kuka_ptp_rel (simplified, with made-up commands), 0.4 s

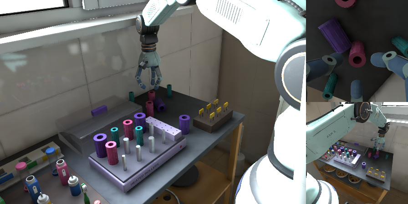R joints 17 58 56 3 60 -21, 616 -198 859, -1 1 -100, 100 4 -1, 43, tips 0 -30 147, 26 15 146, -26 15 147. Torso joints 283. Base. Camera -95 445 1272, 66 -60 -46, -69 -72 -5

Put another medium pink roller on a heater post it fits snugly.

PTP_REL {A1 0.14, A2 1.83, A3 -1.38, A4 0.01, A5 -0.53, A6 -0.16}
GRIP(43.2)
